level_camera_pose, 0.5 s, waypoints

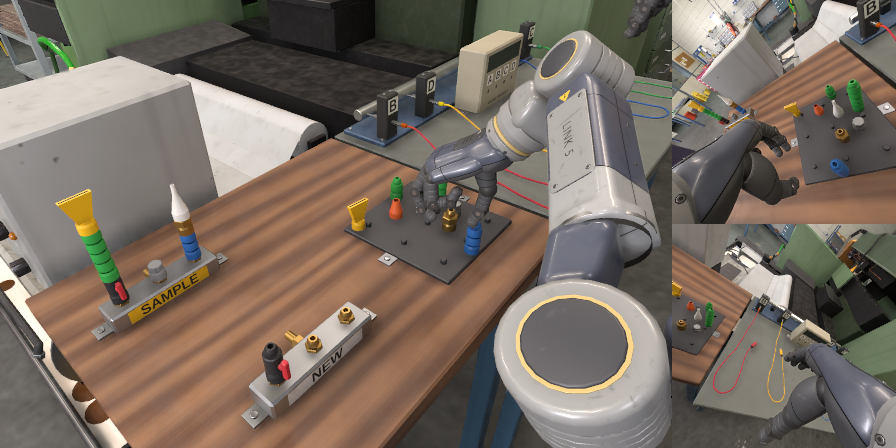R 469 209 690, 0 100 0, -56 0 83, 96, tips 15 -12 123, 21 106 124, 4 106 125, -13 107 122, -28 104 102. L 139 378 521, 0 100 0, 88 0 -47, 39, tips 15 -20 124, 24 -74 125, 6 -73 126, -10 -40 66, -22 -39 60. Base. Camera 1369, -3 60 80, 100 5 0
R617552422500600500444500583096t500500500i500500500m500500500r500500500l500500500 L535595380500600500588500453039t500500500i500500500m500500500r500500500l500500500 B500500500

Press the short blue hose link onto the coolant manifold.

L547600390500600500578500437039r500500499
